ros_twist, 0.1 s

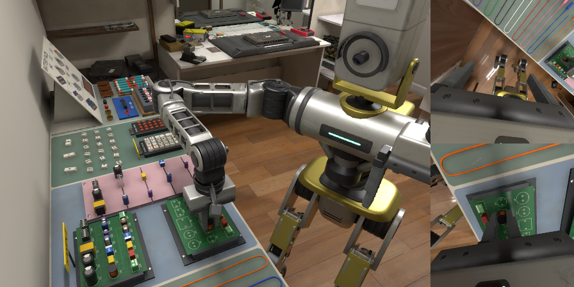R 370 -182 52, -1 -1 -100, 91 -42 0, 18. L 361 180 327, 0 0 -100, 0 -100 0, 110. Base. Camera 742 162 639, -62 -54 -57, -66 75 0

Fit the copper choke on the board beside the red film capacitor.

right_twist: {linear: {x: 0.024, y: 0.036, z: -0.040}, angular: {x: 0.00, y: 0.00, z: 0.00}}
right_gripper: {position: 0.000}
left_twist: {linear: {x: 0.000, y: 0.000, z: 0.000}, angular: {x: 0.00, y: 0.00, z: 0.00}}
left_gripper: {position: 0.110}
cmd_vel: {linear: {x: 0.000, y: 0.000}, angular: {z: 0.00}}
